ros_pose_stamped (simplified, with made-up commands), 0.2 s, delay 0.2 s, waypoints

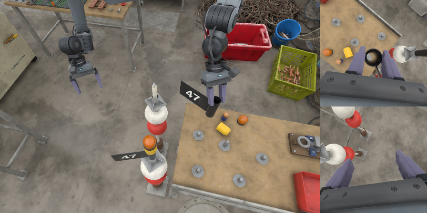R 410 -299 1110, 43 4 -90, 10 -100 0, 94. L 700 197 1218, 54 1 -84, 2 -100 0, 37. Base. Camera 1005 -105 1808, -49 13 -86, 27 96 -1
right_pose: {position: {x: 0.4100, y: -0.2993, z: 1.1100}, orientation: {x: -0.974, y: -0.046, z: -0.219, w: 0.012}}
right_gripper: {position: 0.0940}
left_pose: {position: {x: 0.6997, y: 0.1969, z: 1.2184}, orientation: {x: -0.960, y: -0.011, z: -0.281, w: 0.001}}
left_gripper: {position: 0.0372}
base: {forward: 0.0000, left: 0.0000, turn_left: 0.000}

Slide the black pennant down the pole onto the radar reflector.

right_pose: {position: {x: 0.4098, y: -0.3000, z: 1.1105}, orientation: {x: -0.975, y: -0.053, z: -0.217, w: 0.013}}
left_pose: {position: {x: 0.6999, y: 0.1967, z: 1.2189}, orientation: {x: -0.960, y: -0.011, z: -0.280, w: 0.001}}
left_gripper: {position: 0.0273}
base: {forward: -0.0383, left: -0.1150, turn_left: 0.120}
